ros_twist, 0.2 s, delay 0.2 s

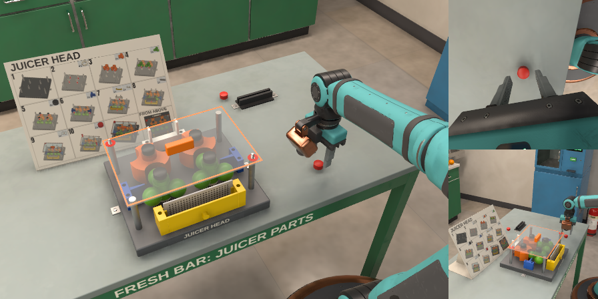R 409 -57 45, 0 0 -100, -99 -11 0, 49. Base. Camera -253 559 884, 66 -32 -68, -45 -89 -1

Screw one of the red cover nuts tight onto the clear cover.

twist: {linear: {x: -0.002, y: 0.000, z: -0.063}, angular: {x: 0.00, y: 0.00, z: -0.04}}
gripper: {position: 0.049}
cmd_vel: {linear: {x: 0.000, y: 0.000}, angular: {z: 0.00}}
